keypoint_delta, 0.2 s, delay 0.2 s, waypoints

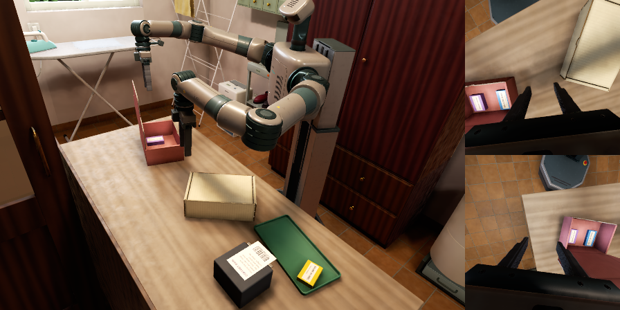R -376 564 1417, 7 99 -16, 36 -17 -92, 75. L -142 626 979, -1 100 0, 37 0 -93, 60. Base. Camera 767, 3 55 83, 100 -6 0

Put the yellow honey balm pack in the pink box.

R500500501499500498500500499 L603501396510500503495501496 B500500500
